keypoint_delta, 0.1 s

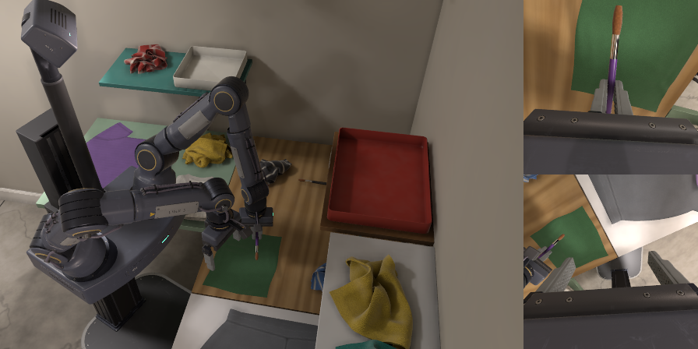R -126 1091 817, 0 100 0, -55 0 -83, 110. L -43 1319 1051, 0 100 0, -100 0 0, 10. Base. Camera 2154, -1 70 72, 100 2 0

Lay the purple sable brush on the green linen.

R500500500 L484521477504499502495499497 B500500500
